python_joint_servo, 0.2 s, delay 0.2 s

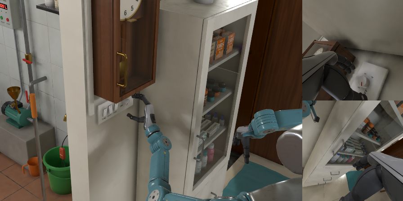R joints 113 9 -88 103 -107 93 -86, 436 36 1228, 0 0 -100, 100 0 0, 96, tips 15 -12 123, 21 106 124, 4 106 125. L joints 54 27 -30 63 -86 -41 80, 723 422 1276, 71 71 0, -31 31 -90, 67, tips 15 -7 125, 24 -89 125, 6 -89 125. Torso joints 411. Camera -645 583 2044, 87 -15 -47, -15 -99 5
right.servo_j([1.969, 0.157, -1.542, 1.799, -1.871, 1.619, -1.509])
right.gripper.move(0.096)
right.move_thumb(0.015, -0.012, 0.123)
right.move_index(0.021, 0.106, 0.124)
right.move_middle(0.004, 0.106, 0.125)
left.servo_j([0.934, 0.466, -0.520, 1.105, -1.508, -0.707, 1.393])
left.gripper.move(0.067)
left.move_thumb(0.015, -0.007, 0.125)
left.move_index(0.024, -0.089, 0.125)
left.move_middle(0.006, -0.089, 0.125)
torso.move(0.411)

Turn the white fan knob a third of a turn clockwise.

left.servo_j([1.019, 0.440, -0.566, 0.948, -1.578, -0.702, 1.513])
left.gripper.move(0.049)
left.move_thumb(0.015, -0.015, 0.125)
left.move_index(0.024, -0.078, 0.126)
left.move_middle(0.006, -0.078, 0.126)
